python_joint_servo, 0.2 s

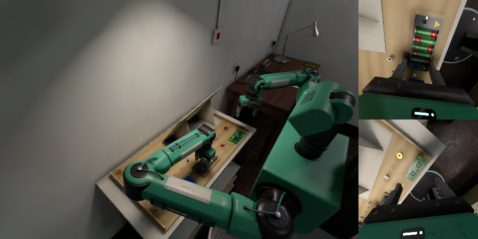R joints 125 78 -107 139 -72 96 -72, 356 -330 194, 1 0 -100, -74 -67 -1, 87. L joints 96 24 -100 122 91 -81 5, 418 28 74, 1 1 -100, -100 5 -1, 57. Torso joints 524. Camera 137 567 882, 47 -59 -65, -79 -62 -1
right.servo_j([2.182, 1.370, -1.859, 2.425, -1.265, 1.679, -1.251])
right.gripper.move(0.087)
left.servo_j([1.679, 0.416, -1.738, 2.130, 1.581, -1.419, 0.080])
left.gripper.move(0.057)
torso.move(0.524)

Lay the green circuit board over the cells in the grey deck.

right.servo_j([2.154, 1.365, -1.863, 2.429, -1.291, 1.661, -0.966])
right.gripper.move(0.071)
left.servo_j([1.703, 0.531, -1.721, 2.130, 1.616, -1.445, -0.037])
